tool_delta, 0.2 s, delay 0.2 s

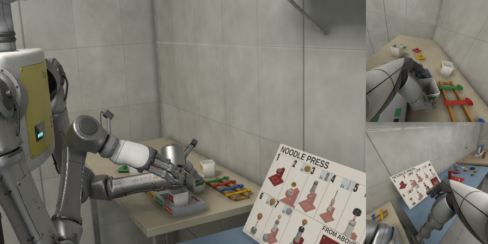R -91 390 1209, 40 69 60, 84 0 -55, 104, tips 9 -10 133, 25 112 135, 6 113 135, -11 113 131. L 13 554 1611, 59 70 40, 56 0 -83, 63, tips 12 -10 134, 25 -89 135, 6 -90 135, -11 -91 131. Base. Camera 612, -1 21 98, 100 6 0

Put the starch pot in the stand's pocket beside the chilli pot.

R500500500t500500500i500500500m500500500r500500500 L495500505500500500488t501496500i500506500m501506500r500510500
